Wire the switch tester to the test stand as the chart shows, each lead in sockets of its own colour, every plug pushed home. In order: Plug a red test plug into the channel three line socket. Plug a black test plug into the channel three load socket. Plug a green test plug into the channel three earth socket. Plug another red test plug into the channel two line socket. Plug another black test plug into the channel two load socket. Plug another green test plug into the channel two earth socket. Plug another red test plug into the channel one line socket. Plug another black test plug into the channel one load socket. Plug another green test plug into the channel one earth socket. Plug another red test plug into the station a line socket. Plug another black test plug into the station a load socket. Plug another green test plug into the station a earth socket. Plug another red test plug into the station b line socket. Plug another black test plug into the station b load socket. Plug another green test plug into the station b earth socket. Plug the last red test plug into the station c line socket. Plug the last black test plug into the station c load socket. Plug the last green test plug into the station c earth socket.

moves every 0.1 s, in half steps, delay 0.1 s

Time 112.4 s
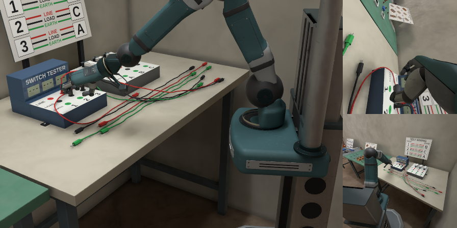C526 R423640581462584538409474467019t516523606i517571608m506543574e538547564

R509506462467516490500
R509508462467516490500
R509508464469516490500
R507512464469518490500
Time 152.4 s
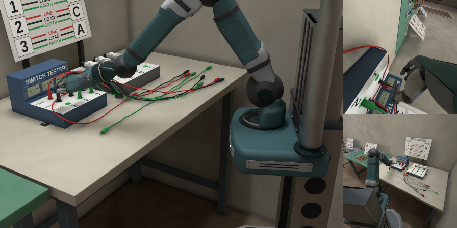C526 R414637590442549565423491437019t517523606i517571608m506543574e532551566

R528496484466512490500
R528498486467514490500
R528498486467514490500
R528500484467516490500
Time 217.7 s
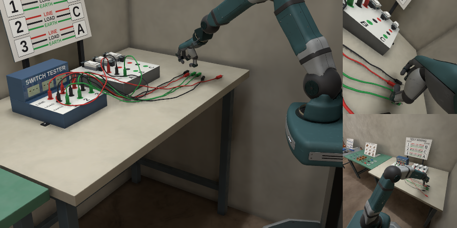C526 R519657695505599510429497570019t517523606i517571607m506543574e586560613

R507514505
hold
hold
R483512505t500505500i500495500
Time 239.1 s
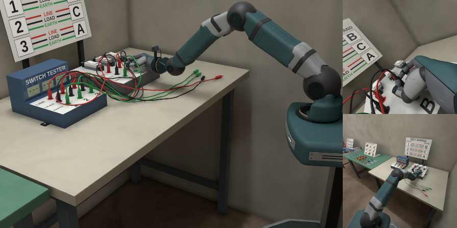C526 R453646683402520499499500600000t519535606i518556609m507544563e560582614

R506518499500498480500
R504524499500498480500i504481486
R504526499499498486500
R504530499
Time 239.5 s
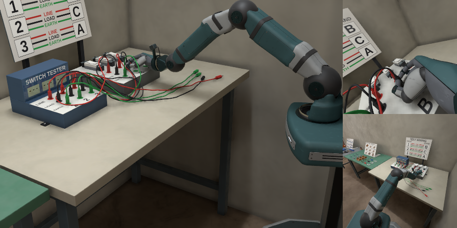C526 R453648683405532497497499600001t520535606i519557609m507545563e560581614

R502526498
R502522498497500496500
hold
hold
R502510500t500510495i502490494
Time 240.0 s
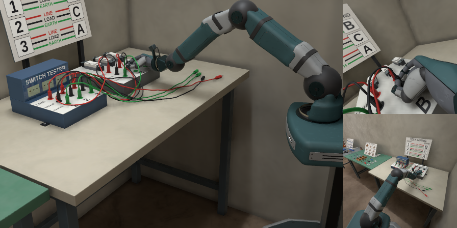C526 R454649683406533497497499600001t520535606i519557609m507545563e560581614

R500500500t501500500i500499500
R500498500t500498500i500502500
Rt500496500i499504500
R502496502t498490500i498512499m500499503
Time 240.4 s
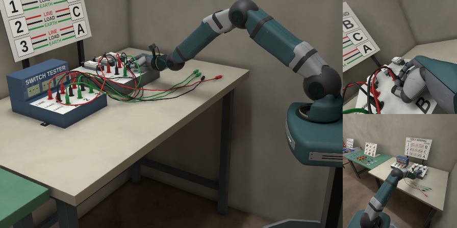C526 R454649683406534497497500600003t521533606i519558609m507545563e561580614

R511494502t497489499i498516498m500500506
R525490501500502500500t497493500i498511499m500500506
R539482502502504498500i499504500m500500506
R554468506508502490500i500499500m500499505
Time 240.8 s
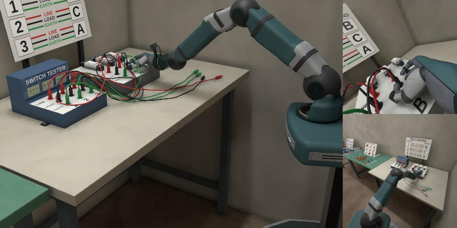C526 R457647683406534498498500600021t518523606i517572607m507544569e564576613

R565460508515500481500i500498500m500499504
R565466508517498474500m500500503
R557478509517496470500
R553486510518494468500
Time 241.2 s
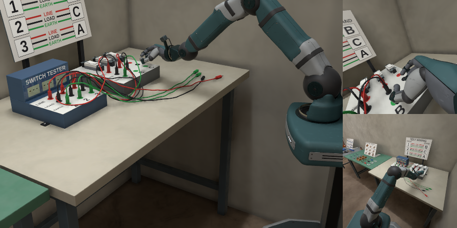C526 R471641685412548502497490599019t517523606i517571608m507544574e573566610

R551490510519494470500
R549492509519492470500
R547496509516492468500
R545496510516492468500
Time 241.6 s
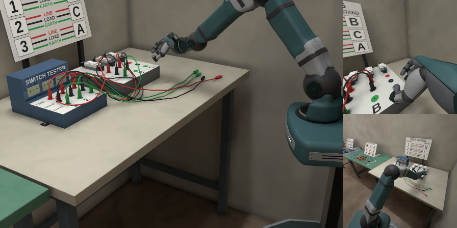C526 R483639687426567506488477597019t517523606i517570608m507544574e580560608

R545498510516490468500
R545500510516490468500
R543502510515490471500
R543502510515488471500
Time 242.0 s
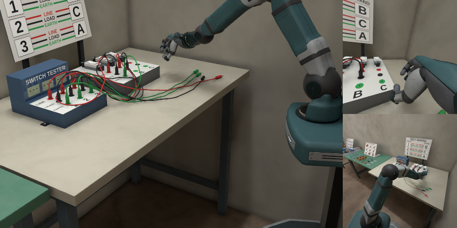C526 R494640689443581510475470592019t517523606i517570608m507544574e584557606

R543504510514488469500
R543504510512486469500
R543508510512486469500
R543508510512486469500
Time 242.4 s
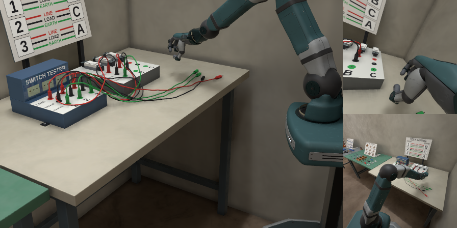C526 R504641691462591515459469585019t517523606i517570608m507544574e588555606

R543508510510486469500
R543512510510484469500
R541514510510484469500
R541514510511482471500
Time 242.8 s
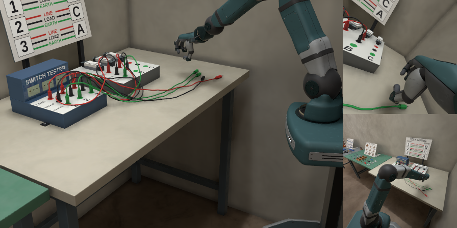C526 R514644694481596519442473577019t517523606i517570608m507544574e590554606

R543516512511482471500
R543520510508482470500
R543522510506482470500
R543528512507480472500
